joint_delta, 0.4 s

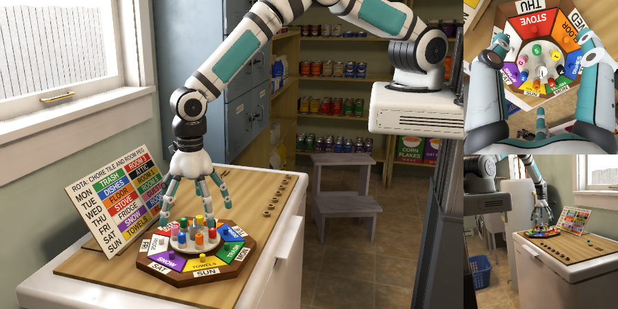R joints -41 57 76 0 46 -136, 546 418 132, 0 0 -100, -100 6 0, 155, tips 0 -86 148, 88 -28 145, 50 69 148, -50 69 148, -88 -29 145. Torso joints 861. Base. Camera 162 1226 568, 31 -89 -32, -94 -33 -1

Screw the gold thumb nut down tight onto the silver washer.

R502498504500498498503t500501498i496501501m501502498r498503498l504502501
